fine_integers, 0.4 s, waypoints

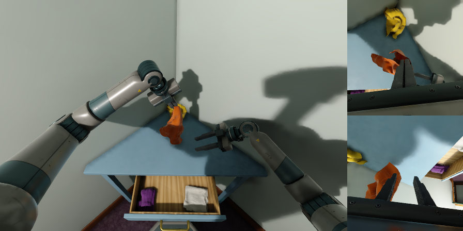R 534 -127 913, 8 79 -61, -100 6 -5, 49. L 634 -13 1079, 25 -35 -90, 30 -86 42, 2. Base. Head 0 49. Camera 134 -1 1597, 66 0 -75, 0 -100 0
53368,-12669,91283,-16288,16825,7408,4947,63433,-1267,107944,26815,4854,2660,182,0,0,0,-2,8480

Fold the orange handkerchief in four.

53361,-12676,91280,-16287,16824,7412,4947,67431,-1358,105379,27662,5391,5394,164,5,3,-2,-5,8479
